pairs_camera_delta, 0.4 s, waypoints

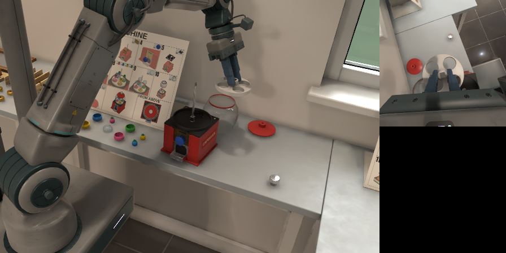R 125 -133 1067, 28 91 31, -59 42 -69, 21. Base. Camera 718, 7 -83 -56

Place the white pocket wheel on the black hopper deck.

position x=-38 y=-35 z=-5 rotation rx=-0.3 ry=+3.3 rz=+2.2 grip=-21 | base forward=+0 left=+0 turn_left=+0.0
